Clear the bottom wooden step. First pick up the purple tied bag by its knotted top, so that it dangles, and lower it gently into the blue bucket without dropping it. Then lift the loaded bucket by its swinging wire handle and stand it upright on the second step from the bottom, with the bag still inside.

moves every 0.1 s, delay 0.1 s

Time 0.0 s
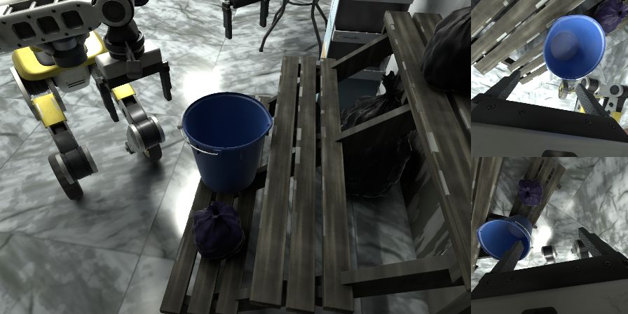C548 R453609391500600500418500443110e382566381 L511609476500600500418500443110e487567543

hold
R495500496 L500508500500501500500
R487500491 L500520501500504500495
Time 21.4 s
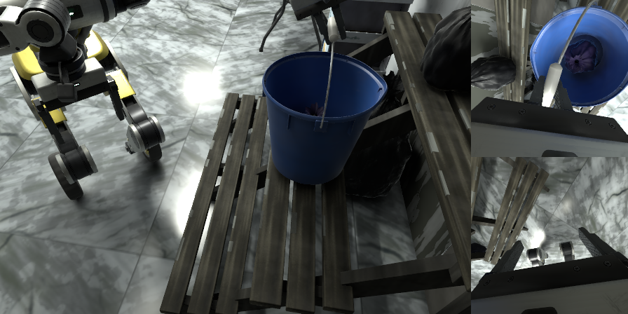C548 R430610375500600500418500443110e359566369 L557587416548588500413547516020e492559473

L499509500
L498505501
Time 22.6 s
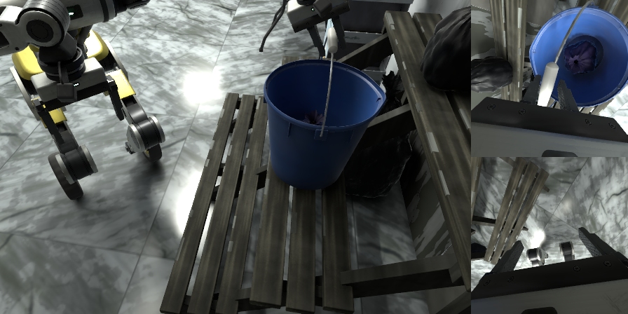C548 R430610375500600500418500443110e359566369 L553591416549587500414548516034e495559479

L461512507499500496509e506496533
L456518507499499495500
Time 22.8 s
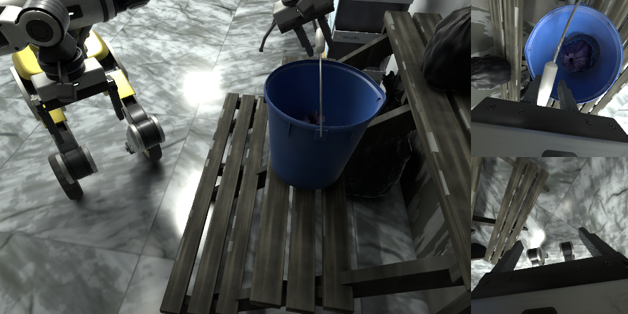C548 R430610375500600500418500443110e359567369 L545593418552586499415551516043e496559486

L454522506499499495509
L458528505499500496500
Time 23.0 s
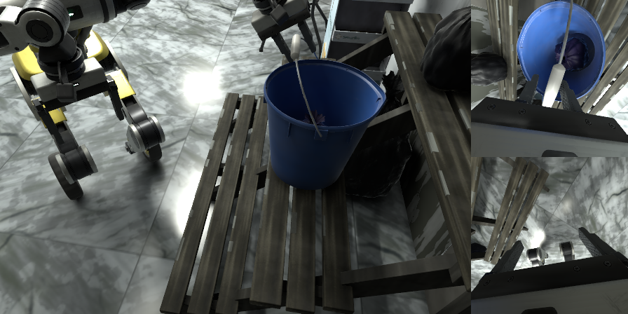C548 R430609375500600500418500443110e359567369 L535598419556583499418555514052e497559491

L465534505500500497503
L476538503
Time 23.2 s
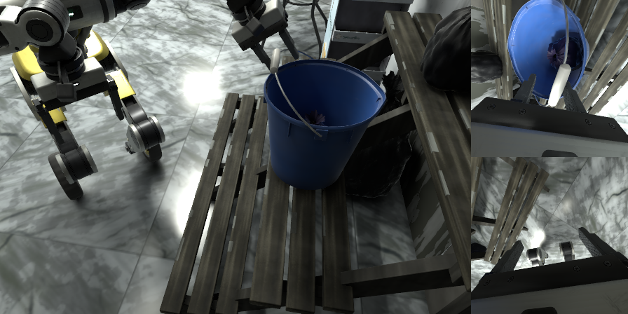C548 R430609375500600500418500443110e359567369 L527605421558581498419558514055e498561494

L488538502500500500504e504509500
L493534501
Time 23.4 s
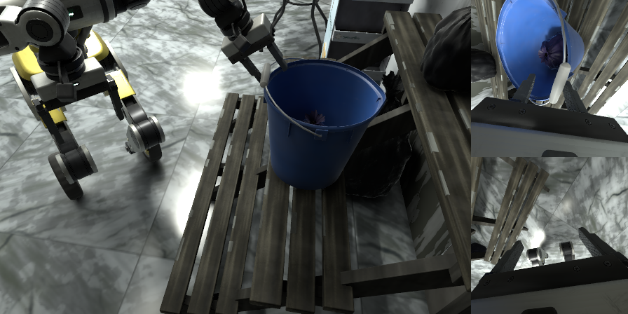C548 R430609375500600500418500443110e359566369 L524613421558581499420558514059e499563494

L491528501500500501517
L483510502
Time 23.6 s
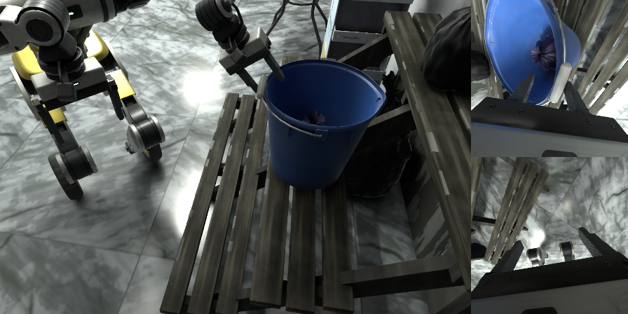C548 R430609375500600500418500443110e359566369 L523620421558581499419558514076e500565493

L474483504500500500516
L469465505500500500500
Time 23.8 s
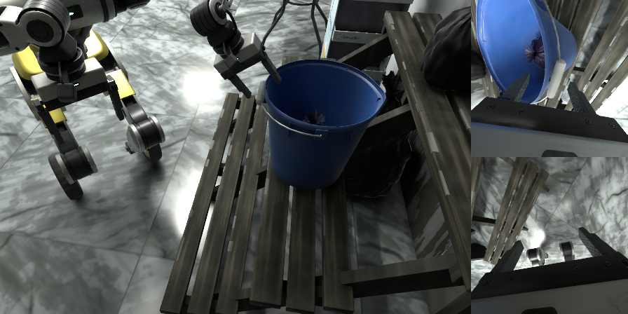C548 R430610375500600500418500443110e359566369 L517617422558581498420558514092e500564493

L469462505500500500508e492480501
L474468504
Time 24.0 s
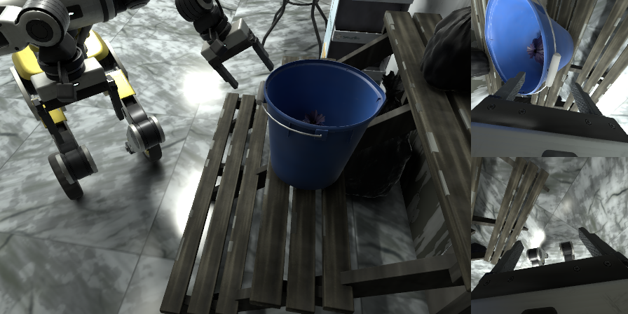C548 R430610375500600500418500443110e359567369 L510608423558581498420558514100e498560494

L481476502
L489487501501500501500
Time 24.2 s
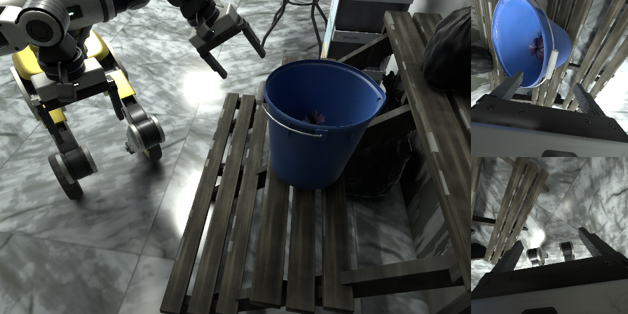C548 R430609375500600500418500443110e359567369 L506603424558581498420558514100e497557494

hold
L500499500
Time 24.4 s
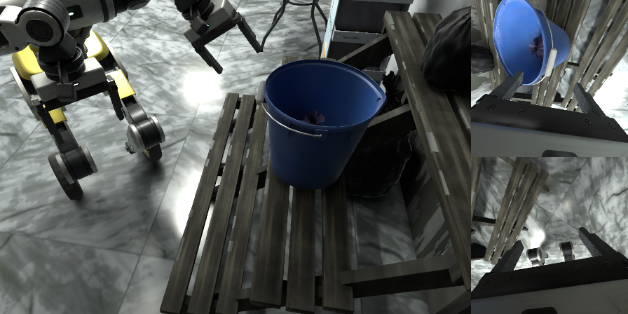C548 R430609375500600500418500443110e359567369 L505602424558582499419557514100e496556493

hold
hold
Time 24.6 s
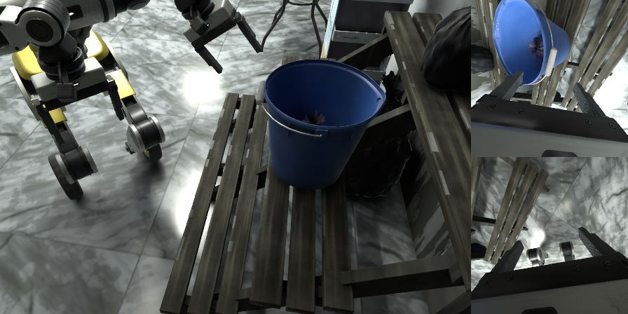C548 R430609375500600500418500443110e359567369 L505602424558582499419557514100e496556493

hold
hold
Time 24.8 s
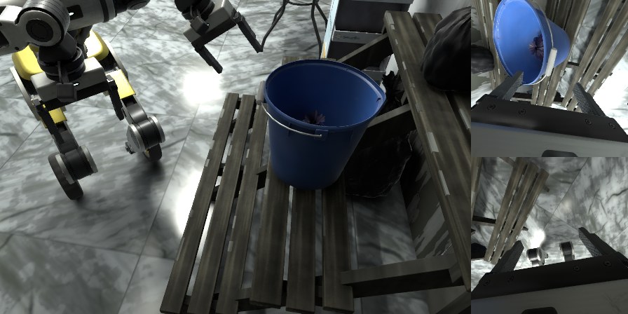C548 R430609375500600500418500443110e359566369 L505602424558582499419557515100e496556493

hold
hold
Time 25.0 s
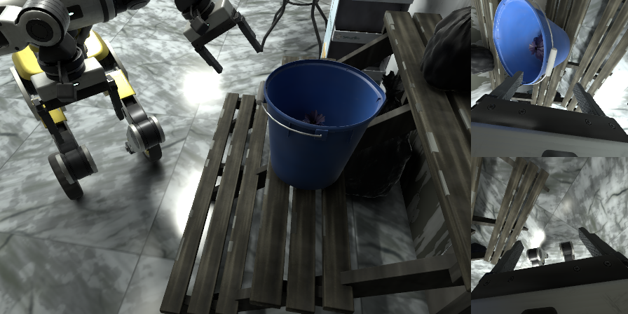C548 R430609375500600500418500443110e359567369 L505602424558582499419557515100e496556493

hold
hold
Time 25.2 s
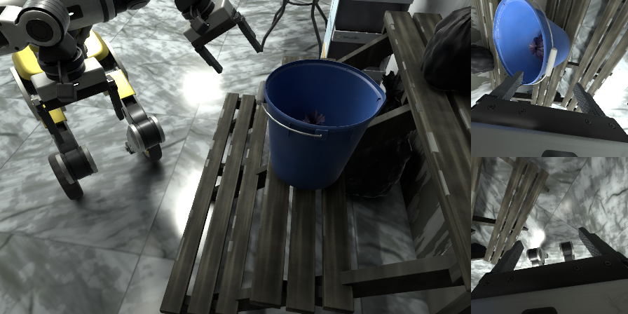C548 R430609375500600500418500443110e359567369 L505602424558582499419557515100e496556493

done
